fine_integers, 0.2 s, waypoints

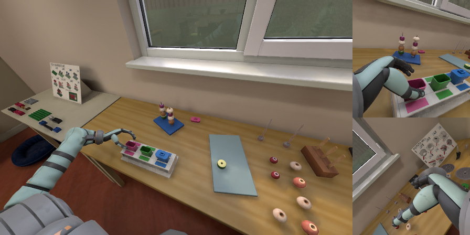R 339 -405 343, 64 72 -29, 64 -70 -31, 81, tips 13 -10 103, 18 89 104, 3 90 105. L 355 452 92, 9 -81 -58, -99 -10 -2, 47, tips 13 -10 105, 18 -69 106, 4 -69 106. Base. Head 29 33. Camera 159 44 562, 62 41 -67, 48 -87 -8
33872,-40527,34347,-20313,-5300,-12944,8060,1259,-1033,10330,1784,8897,10428,338,8962,10529,35509,45223,9153,17445,-15924,9122,4686,1257,-962,10492,1765,-6909,10557,366,-6908,10551,0,0,0,5107,5828

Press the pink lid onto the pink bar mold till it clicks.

33944,-40559,34275,-20305,-5301,-12953,8060,1258,-1031,10331,1785,8895,10429,337,8960,10529,37351,43955,11153,17329,-15816,9231,4820,1270,-859,10489,1762,-7002,10554,370,-6988,10551,47,108,2,5107,5828
